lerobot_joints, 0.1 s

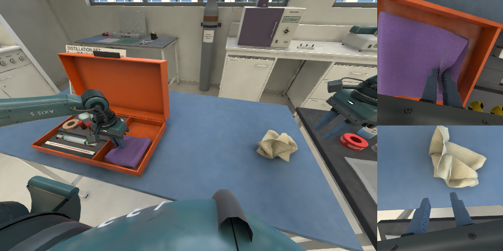R joints 101 59 -94 87 -76 93 109, 490 -330 157, -4 16 -99, 99 16 -1, 35. L joints 110 81 -124 118 -94 76 39, 359 374 31, 0 1 -100, -2 100 1, 10. Torso joints 376. Base. Head 14 44. Camera 109 20 458, 70 17 -69, 24 -97 0
{"right_j1.pos": 100.6, "right_j2.pos": 59.1, "right_j3.pos": -94.0, "right_j4.pos": 86.6, "right_j5.pos": -75.7, "right_j6.pos": 92.9, "right_j7.pos": 109.2, "right_grip.pos": 32, "left_j1.pos": 109.8, "left_j2.pos": 80.9, "left_j3.pos": -123.7, "left_j4.pos": 118.4, "left_j5.pos": -94.2, "left_j6.pos": 76.5, "left_j7.pos": 38.5, "left_grip.pos": 9, "t1.pos": 376.2, "forward.pos": 0.0, "left.pos": 0.0, "turn_left.pos": 0.0, "pan.pos": 14.0, "tilt.pos": 44.0}

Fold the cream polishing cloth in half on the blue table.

{"right_j1.pos": 100.6, "right_j2.pos": 59.1, "right_j3.pos": -94.0, "right_j4.pos": 86.6, "right_j5.pos": -75.7, "right_j6.pos": 92.9, "right_j7.pos": 109.2, "right_grip.pos": 32, "left_j1.pos": 109.9, "left_j2.pos": 81.2, "left_j3.pos": -123.6, "left_j4.pos": 118.1, "left_j5.pos": -94.1, "left_j6.pos": 76.7, "left_j7.pos": 38.2, "left_grip.pos": 15, "t1.pos": 376.2, "forward.pos": -0.1, "left.pos": 0.1, "turn_left.pos": 0.0, "pan.pos": 14.0, "tilt.pos": 44.0}
